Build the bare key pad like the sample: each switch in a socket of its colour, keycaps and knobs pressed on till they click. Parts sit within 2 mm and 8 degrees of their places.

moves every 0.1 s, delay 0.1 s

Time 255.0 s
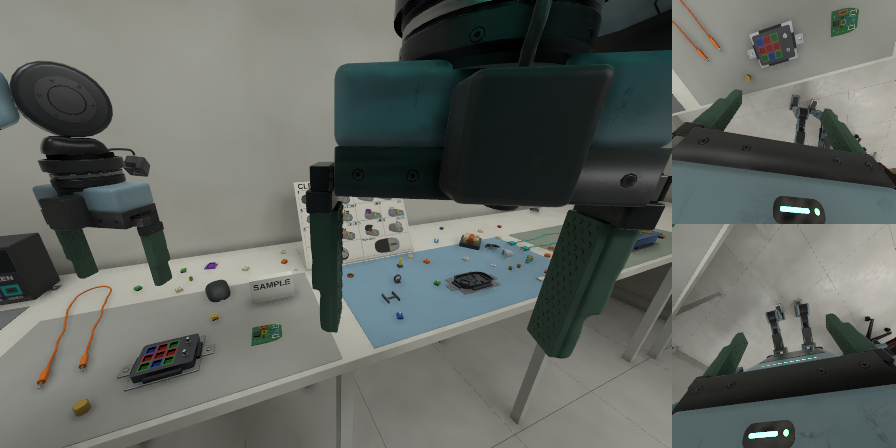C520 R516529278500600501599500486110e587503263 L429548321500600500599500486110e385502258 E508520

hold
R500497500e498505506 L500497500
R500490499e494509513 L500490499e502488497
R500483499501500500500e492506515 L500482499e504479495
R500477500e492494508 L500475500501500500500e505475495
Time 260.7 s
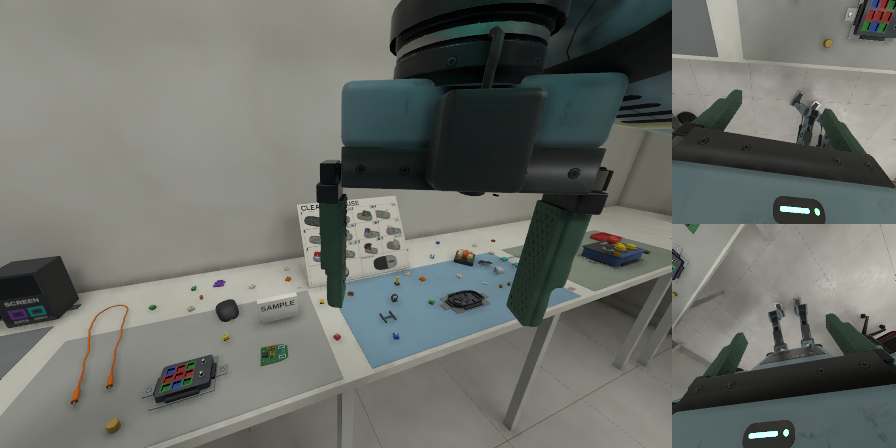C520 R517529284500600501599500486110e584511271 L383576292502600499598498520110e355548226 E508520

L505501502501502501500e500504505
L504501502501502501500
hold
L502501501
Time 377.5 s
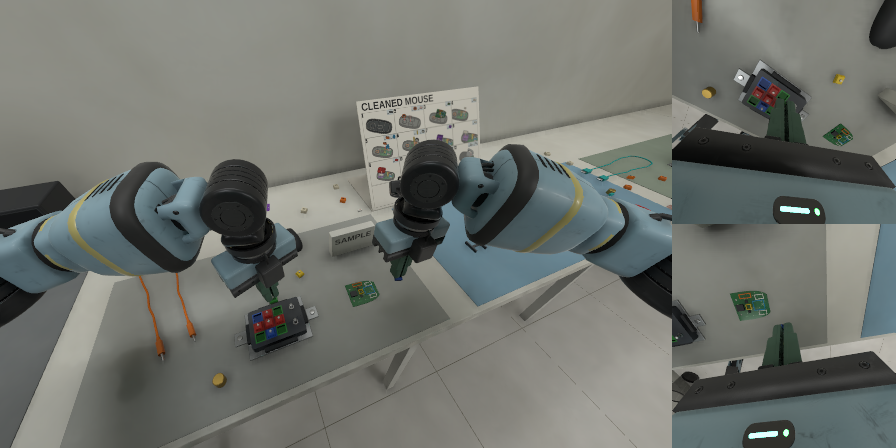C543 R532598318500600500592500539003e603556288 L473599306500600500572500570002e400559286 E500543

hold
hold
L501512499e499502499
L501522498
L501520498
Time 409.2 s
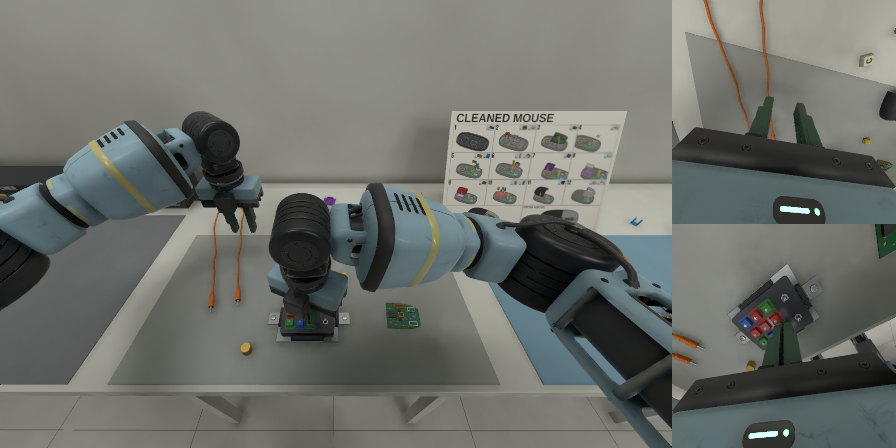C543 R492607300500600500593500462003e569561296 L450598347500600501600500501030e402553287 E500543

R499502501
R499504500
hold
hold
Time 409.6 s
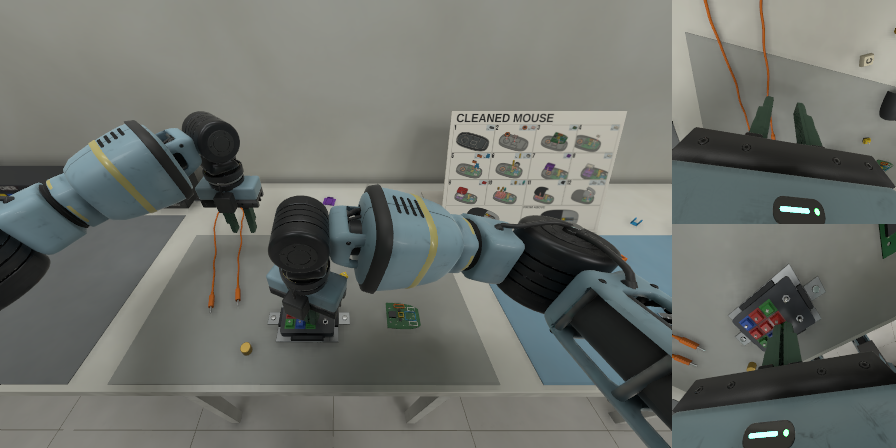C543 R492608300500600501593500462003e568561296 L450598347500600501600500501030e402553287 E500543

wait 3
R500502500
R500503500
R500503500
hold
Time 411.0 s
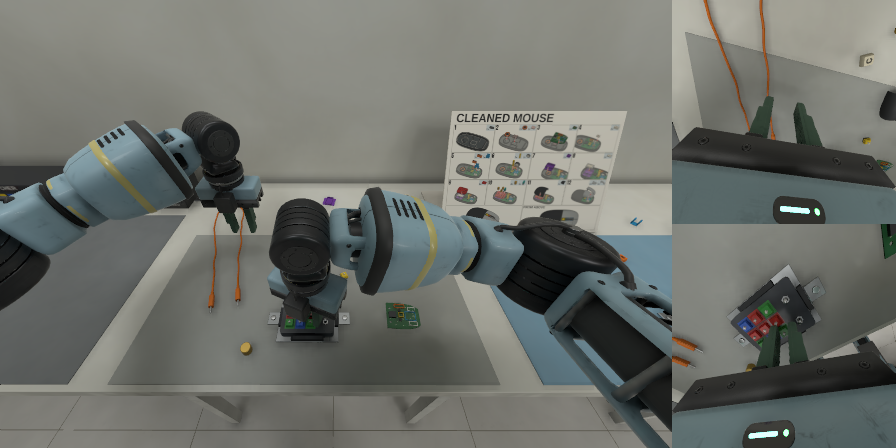C543 R492609300500600501593500462013e569562296 L450598347500600501600500501030e402553287 E500543

hold
hold
R500492500 L506500501
R500479500 L516500503
R505467503500498500523 L527500506e522496510
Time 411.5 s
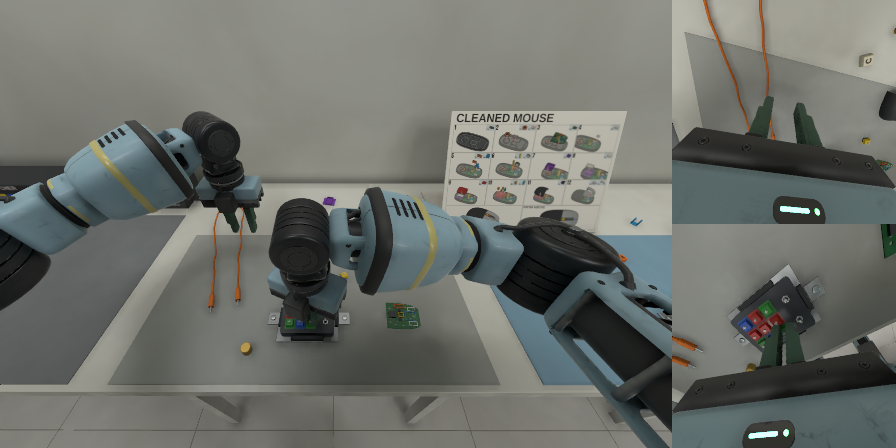C543 R492608300500600501593500462007e569562296 L451598348500600501600500501030e403553288 E500543

R514460508500496500500e512468503 L536500508e530495513
R527464515500495500500e525464502 L543500509
R543478524500494500500e539479497 L547501509
R552490529500494500500e546494492 L546499509
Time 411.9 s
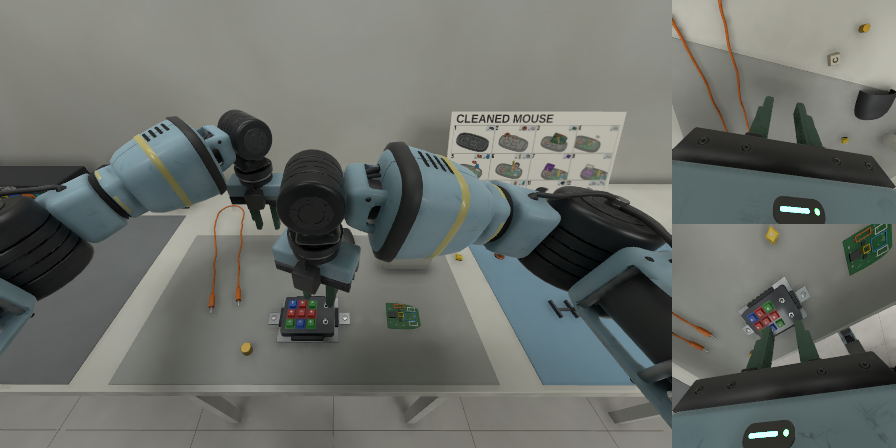C543 R498592304500600501594500467030e574550297 L466598351500600500600500501030e416552293 E500543

R555495531500494500500e546498489 L541499509
R554497531500494500500e543499487 L532500507
R554497531500494500500e539498486 L524500505
R554497531500494500500 L515500503
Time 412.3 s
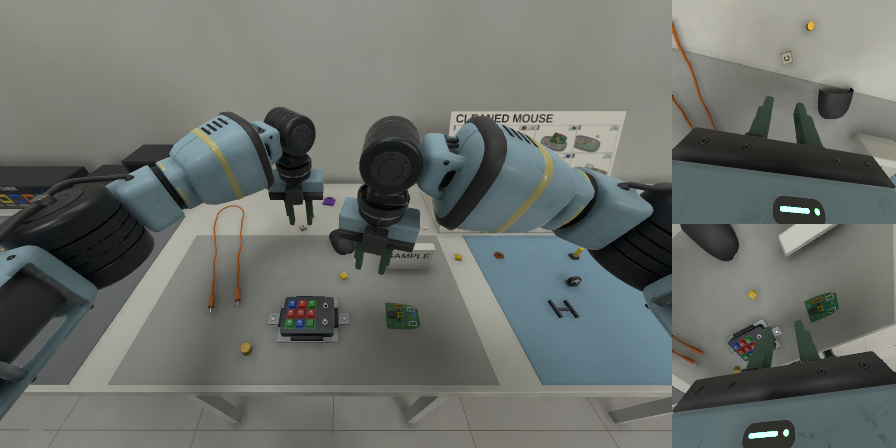C543 R521589317500600501597500476030e594548293 L483598355500600500600500501030e433551296 E500543

R555497531500494500500 L506500501
R555497531501494499500
R554497531501494499500
R554501530500494500500e518497489 L500500500
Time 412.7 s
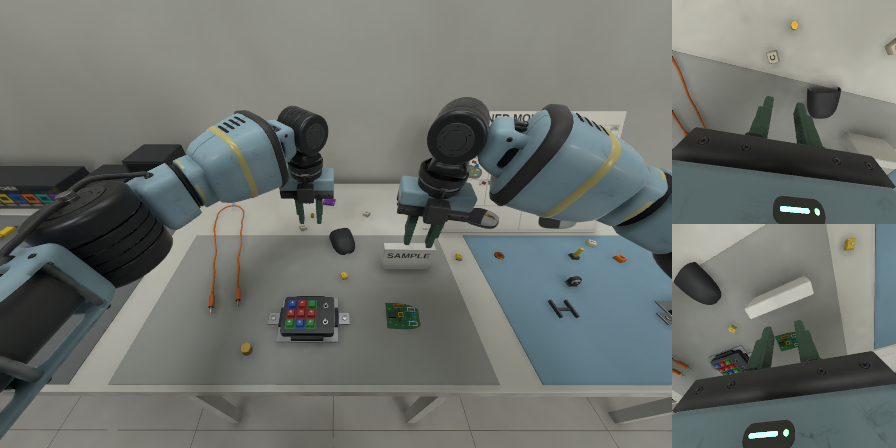C543 R545588330500600500599500485030e608548286 L487598355500600500600500501030e437550297 E500543

R554507529500494500500e516499489
R549514526501494499500e511502493
R542520522501493499500e509506493
R533520516500494500500e506507495
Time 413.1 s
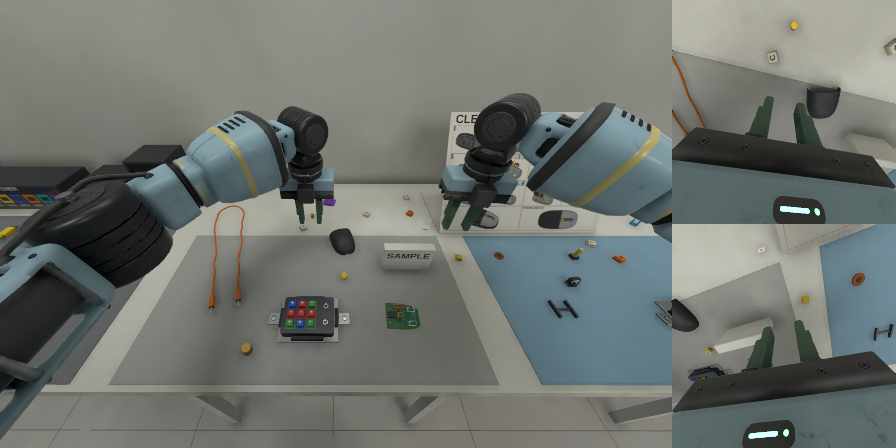C543 R568591343500600500600500494030e615548282 L487598355500600501600500501030e437550297 E500543

R524515512500496500500
R515511507501497499500
R506505503
hold
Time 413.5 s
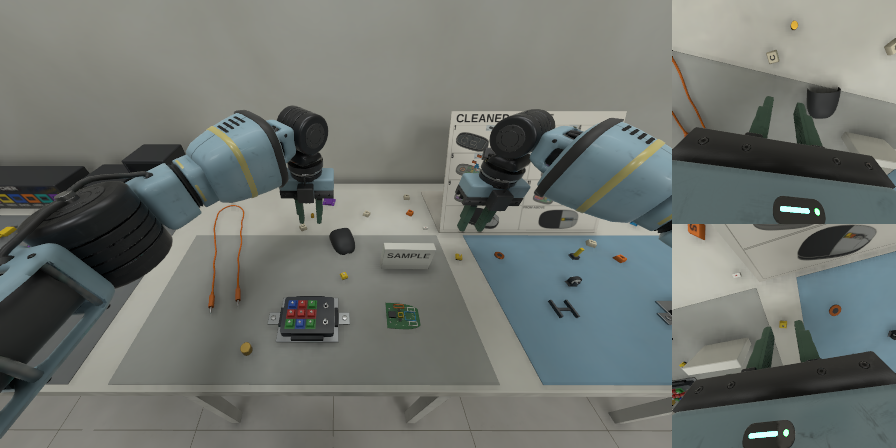C543 R579597348500600500600500501030e616550281 L487598355500600500600500501030e437550297 E500543

hold
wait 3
B500499500
B500497499
B500495499
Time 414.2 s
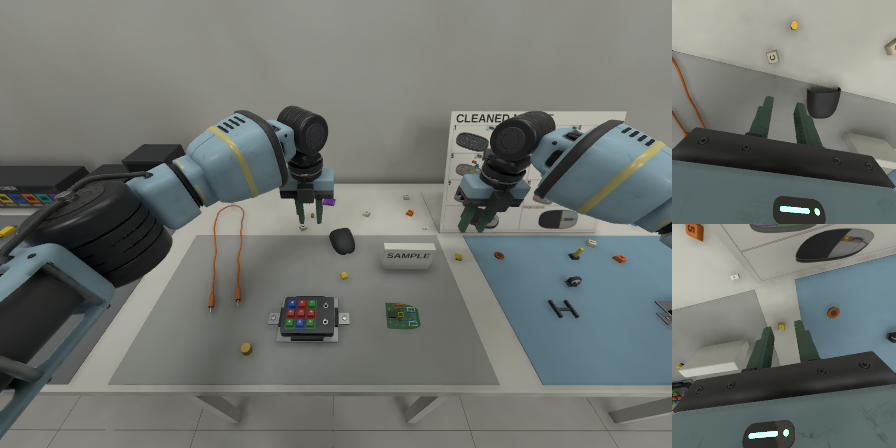C543 R580598349500600500600499501030e616550280 L487598355500600500600500501030e437550297 E500543

B500493499
B500492499
B500491499
B500489499
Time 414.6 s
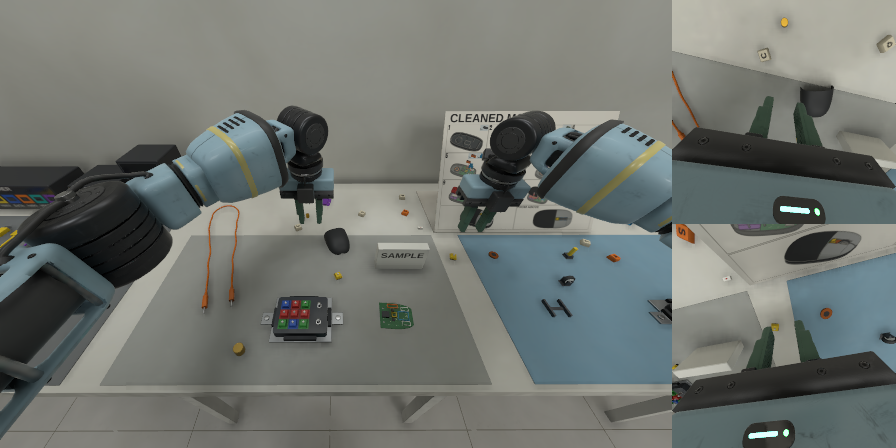C543 R580598349500600500600500501030e616550281 L487598355500600500600500501030e437550297 E500543

B500487499
B501486499
B501484498
B500483498
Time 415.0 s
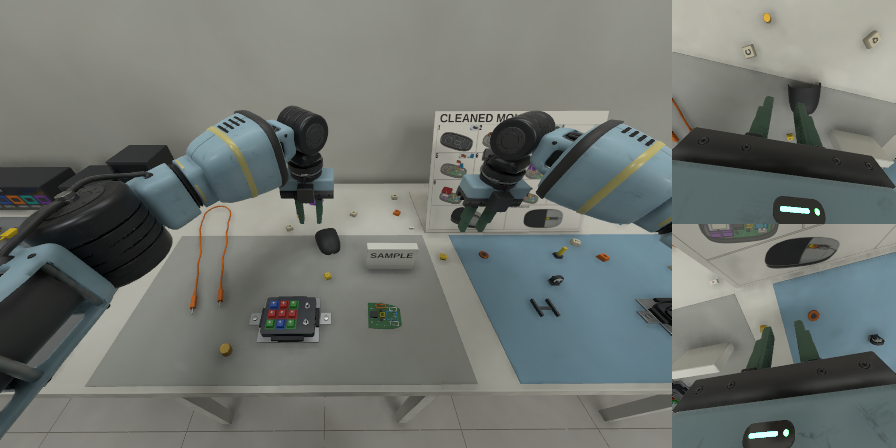C543 R580598349500600500600500501030e615550281 L487598355500600500600500501030e436550297 E500543

B500481498
B500480498
B500479497
B500477497
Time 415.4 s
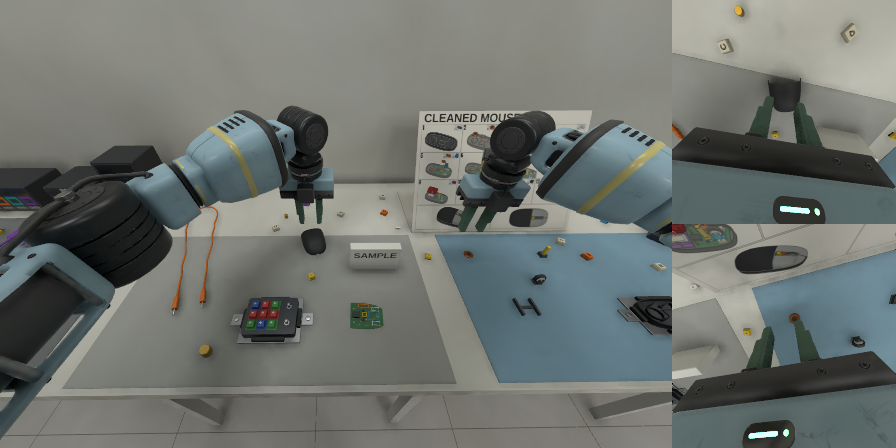C543 R580598349500600500600500501030e616550281 L487598355500600500600500501030e437550297 E500543

B501476497
B501475498
B500473497
B500472497
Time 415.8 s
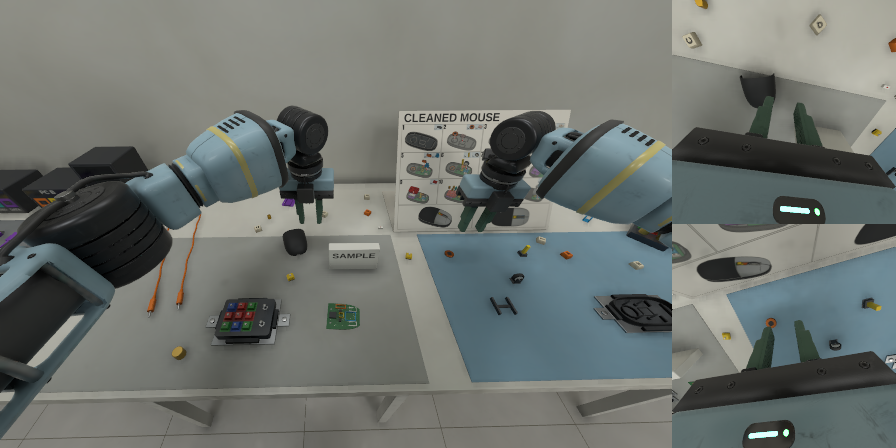C543 R580598349500600500600500501030e615550280 L487598355500600500600500501030e436550296 E500543

B500471497
B501470497
B501469496
B500468496
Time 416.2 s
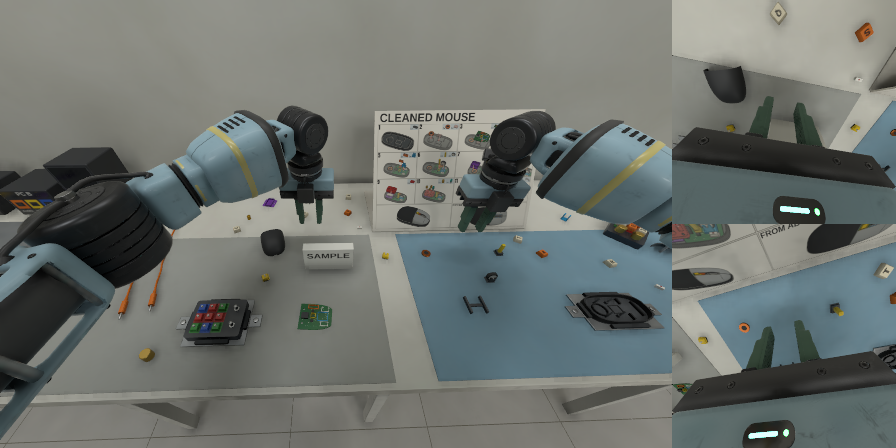C543 R580598349500600500600500501030e615550281 L487598355500600500600500501030e436550296 E500543

B500467496
B500466496
B501465496
B501464496
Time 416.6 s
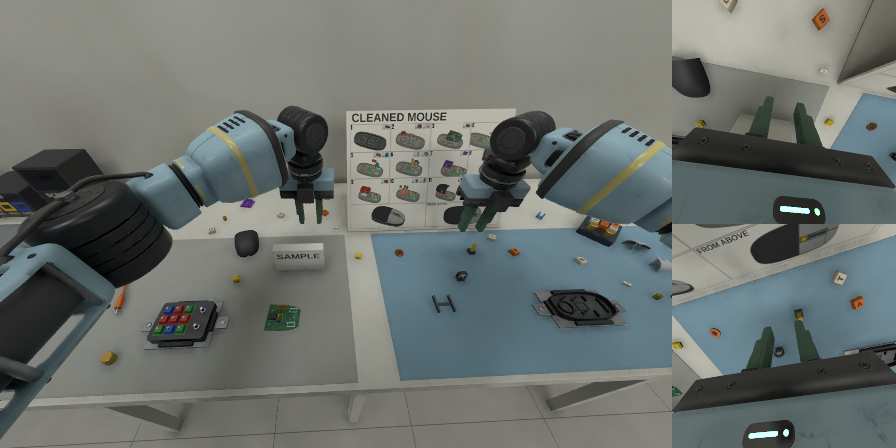C543 R580598349500600500600500501030e616550281 L487598355500600500600500501030e437550297 E500543

B501463496
L500500500 B500463496
B500462496
B500462496
